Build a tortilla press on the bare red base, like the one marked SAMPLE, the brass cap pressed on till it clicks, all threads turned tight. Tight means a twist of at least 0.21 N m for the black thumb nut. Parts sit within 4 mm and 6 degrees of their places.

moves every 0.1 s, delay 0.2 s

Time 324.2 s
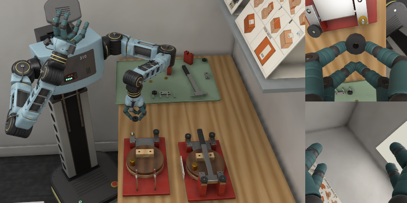C539 R429650559535424555459435437099t519442631i519558631m481558631r481442631e364753528 L479781574502600509402500518021t519518630i519480631m481494630r481504630e516736635

Lt500483494i500530485m500525484r500475484
Lt500490497i500521491m500517491r500484491
Lt500493498i500516494m500512494r500488494
hold
hold
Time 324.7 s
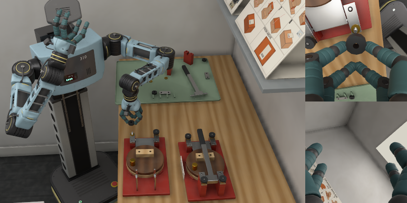C539 R429649560535425555459434437099t519442631i519558631m481558631r481442631e364753528 L477783573502600508402500521023t519519630i519480631m481494630r481505630e515737633

hold
L501500502
hold
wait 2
L499511502
L500522503
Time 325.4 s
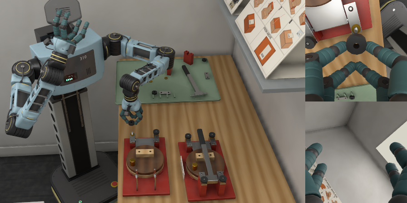C539 R429649560535425555459434437099t519442631i519558631m481558631r481442631e364753528 L477783573501600508402500521023t519519630i519480631m481494630r481505630e515737634

L500529503
L501529503
L500523502
L499516502t500490497i500517493m500514493r500486492
L499511501t500491498i500516494m500513494r500487494
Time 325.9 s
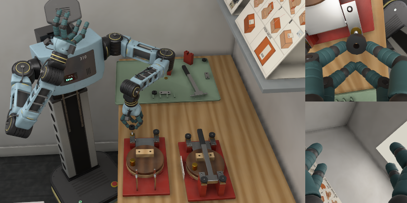C539 R429649560535425555459434437099t519442631i519558631m481558631r481442631e364752528 L478793574501600509402500521023t519519630i519480631m481494630r481505630e515742635

L499509501
L499506501i500515494
L499503501
hold
hold
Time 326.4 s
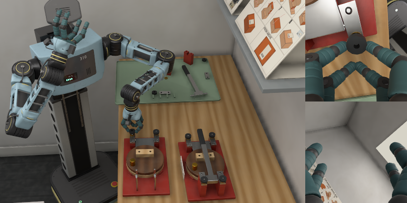C539 R429649560535425555459434437099t519442631i519558631m481558631r481442631e364753528 L478798574501600509402500521023t519519631i519481630m481494630r481505630e515743635

hold
hold
L503499499499525499500
L507499497499550499500e500494499
L509499494500567500500t500490497i500519493m500515492r500485492e500492498
L508499492500571500500t500487495i500522491m500518490r500482489e500492498
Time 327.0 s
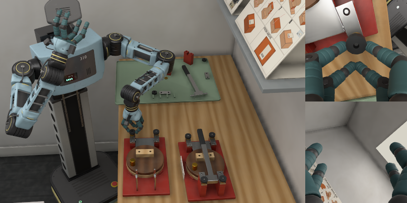C539 R429649560535425555459434437099t519442631i519558631m481558631r481442631e364752528 L479798573504600507411500545023t519519631i519480631m481494630r481505630e515743636

L505499490500572500500t500485494i500525489m500521487r500479487e500494498
L503499489500572500500t500483493i500528486m500524485r500476484e500494498
L500499488500573500500t500481492i500531484m500527482r500474482e499494496
L497499488500573500500t500479491i500534481m500529480r500471479
L494499489499573500500t500480491
